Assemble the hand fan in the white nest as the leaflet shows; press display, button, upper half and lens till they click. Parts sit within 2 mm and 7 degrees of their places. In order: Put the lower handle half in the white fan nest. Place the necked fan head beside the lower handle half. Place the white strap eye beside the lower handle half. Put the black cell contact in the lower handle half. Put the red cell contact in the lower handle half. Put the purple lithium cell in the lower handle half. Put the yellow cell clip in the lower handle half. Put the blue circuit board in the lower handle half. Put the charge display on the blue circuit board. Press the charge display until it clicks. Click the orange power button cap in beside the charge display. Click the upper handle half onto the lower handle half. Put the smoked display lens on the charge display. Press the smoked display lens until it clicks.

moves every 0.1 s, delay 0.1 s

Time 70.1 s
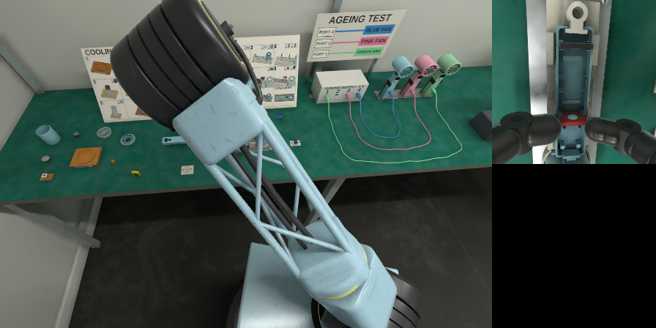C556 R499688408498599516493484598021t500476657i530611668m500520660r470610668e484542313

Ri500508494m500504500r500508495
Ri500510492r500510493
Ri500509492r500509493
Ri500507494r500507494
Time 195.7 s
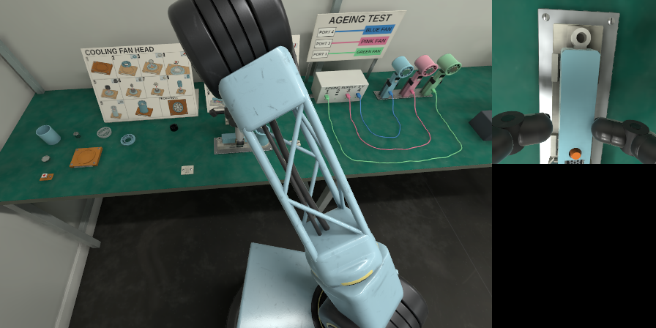C556 R494687408498600499492501600037t500468658i530605671m500528661r470604672e497539323

R501491500i500511492m500498498r500512491
R500488500i500506495m500497498r500505496
R500487500i500503497
R500488500i500505496m500499499r500504496
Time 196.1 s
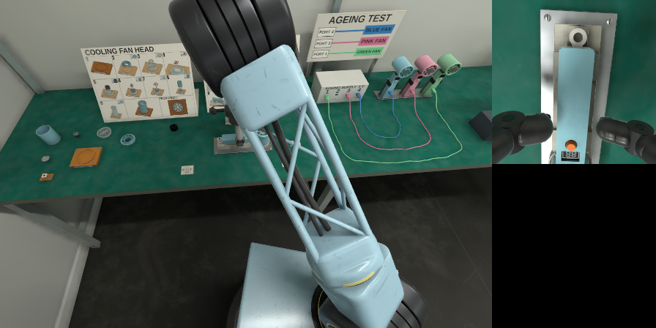C556 R494684408498600499492501600038t500469658i530621660m500530661r470620661e498538322

R500490500r500503497
R500493500i500503497
R500496500
R500498500
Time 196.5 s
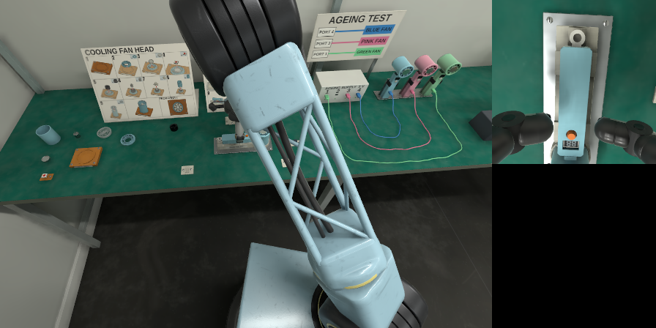C556 R494680408498600499492501600036t500469658i530625657m500529660r470624657e499536320

hold
hold
R501495499501500500500
R502490499503500501500t500502499m500498500
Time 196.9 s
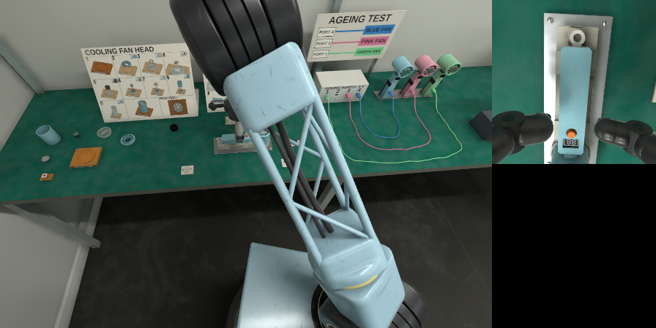C556 R494679408498600499492501600036t500469658i530625657m500529660r470624657e499536320

R507485499507500502500m500499500e509484485
R515484499510500503500t500504498i500498502m500494498r500498502e515478481
R525485499514500504500t500501500i500501500m500499500r500501500e525474480
R536488499516500504500
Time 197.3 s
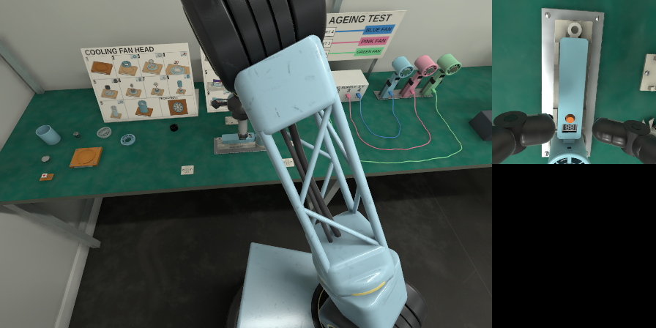C556 R498674408495599509491491599030t500472657i530624657m500525659r470624658e503530315

R546493499517501503500t500505498i500498502m500492497r500498502
R551497499516501502500t500500501i500499500m500499500r500499500e544478492
R555500500511501500500t500501500m500499500e538485498
R558500501505501498500t500500501i500503497m500502502r500503497e529492503
